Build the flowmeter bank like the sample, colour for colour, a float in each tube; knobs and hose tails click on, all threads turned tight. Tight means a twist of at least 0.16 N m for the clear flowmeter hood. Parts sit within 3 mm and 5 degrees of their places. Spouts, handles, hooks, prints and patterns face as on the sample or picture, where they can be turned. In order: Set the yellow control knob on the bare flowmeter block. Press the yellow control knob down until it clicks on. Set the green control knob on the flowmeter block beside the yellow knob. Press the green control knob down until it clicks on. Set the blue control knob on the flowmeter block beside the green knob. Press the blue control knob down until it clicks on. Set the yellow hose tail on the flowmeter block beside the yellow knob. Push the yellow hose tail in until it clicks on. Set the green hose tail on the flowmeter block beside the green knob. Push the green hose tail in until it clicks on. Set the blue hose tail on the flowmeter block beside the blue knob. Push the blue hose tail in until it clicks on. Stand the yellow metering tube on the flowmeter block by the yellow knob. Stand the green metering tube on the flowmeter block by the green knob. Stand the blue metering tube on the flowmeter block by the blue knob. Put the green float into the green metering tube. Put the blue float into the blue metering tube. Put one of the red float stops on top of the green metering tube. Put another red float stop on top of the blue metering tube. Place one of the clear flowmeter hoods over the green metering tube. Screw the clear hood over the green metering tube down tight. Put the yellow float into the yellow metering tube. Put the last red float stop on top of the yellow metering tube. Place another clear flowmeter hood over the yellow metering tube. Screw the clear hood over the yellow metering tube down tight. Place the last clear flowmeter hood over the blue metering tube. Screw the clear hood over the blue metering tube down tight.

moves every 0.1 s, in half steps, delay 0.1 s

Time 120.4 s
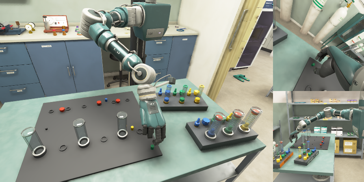C534 R522607335501600497528497404028t515525624i524568626m506569625r490540566l478539559e457528415

R499524498
hold
R501502504498500501500
hold
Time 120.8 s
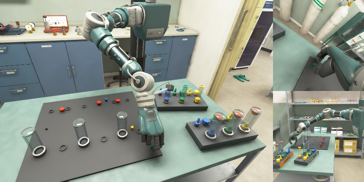C534 R521611333501600496528496404028t515525624i524568626m506569625r490540566l478539559e460531414

hold
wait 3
R501506504t500504500i500494500m500495500
R501516504
R502522506t500504500i500494500m500495500
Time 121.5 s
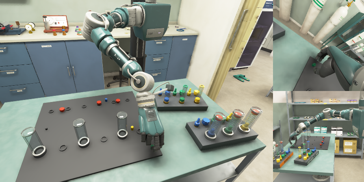C534 R521612333501600496528496404026t515526624i524567626m506568625r490540566l478539559e460531414

R501520504t500504500i500494500m500495500
R501512504i500494500m500495500
R501504502t500504500i500494500m500495500
R501500504t500504500i500494500m500495500
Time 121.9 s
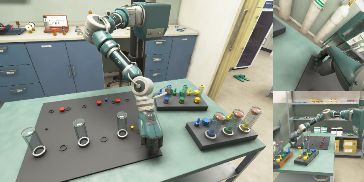C534 R521616333501600496528496404013t515531624i524559626m506561625r490540566l478539559e461533414

Rt500504500i500494500m500495500
Rt500504500i500495499m500495500
Rt500502499i499497499m500499499
Rt501507498i499497498m500498498r500500498l501500499
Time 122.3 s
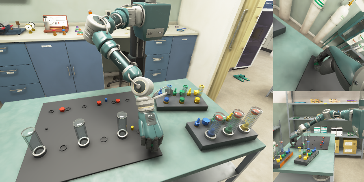C534 R521616333501600496528496404005t515534625i524553626m506556626r490540566l478539559e461533414

Rr500500497l501500497
Ri499496499m500497499r500500497
Rr500500497l500500497
R501496504
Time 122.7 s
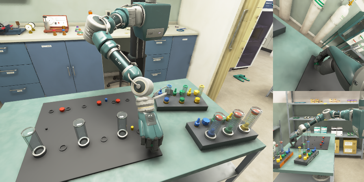C534 R521616333501600496528496404005t515535624i524553626m506556625r490540563l479539557e461533414

R501484504r500500497l500501498
R503470508
R511454520500498500500
R523444537500496500500r500501499l500501499
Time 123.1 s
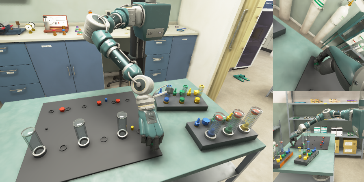C534 R521614334501600496528496404005t515535624i524553626m506556626r490540560l479540554e460532414

R538440557500494500500e484464508
R549440574500492500500
R553440581500490500500
R554442583500490500500
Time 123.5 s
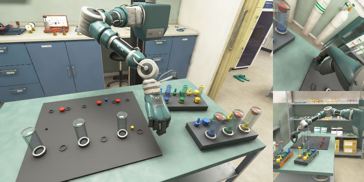C534 R528602344502600496532495405005t515535624i524553626m506556626r490541559l478541553e456526416

R554446583500490500500
R554448585500490500500e503476501
R556446584500488500500e508474499
R557448586500488500500e512474498
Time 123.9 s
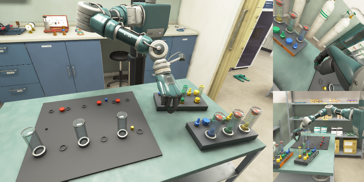C534 R539591361502600495539495408005t515535624i524553626m506556626r490541559l478541553e454521417

R557450586502490499500e516478497
R557452586503490501500e521474495
R557458588501490502500e533472493
R557464588500490500500
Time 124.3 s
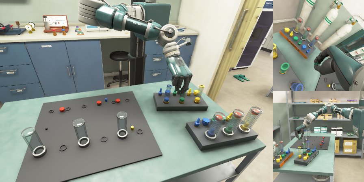C534 R551580378502600496546495411005t515535624i524553626m506556626r490541559l478541553e458515416

R552478579500490500500
R544494567502492499500
R531514549502494499500
R519528530500496500500
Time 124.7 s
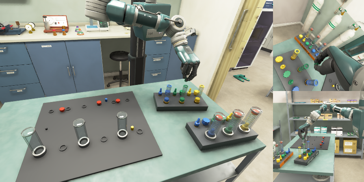C534 R562575394502600496552495414005t515535624i524553626m506556626r490541559l478541553e465512414

R507526515
R502516506
hold
hold
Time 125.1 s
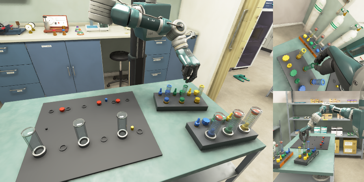C534 R564580398503600496553495415005t515535624i524553626m506556626r490541559l478541553e468514413

hold
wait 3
R503512501e502500499
R503524501
R503524501
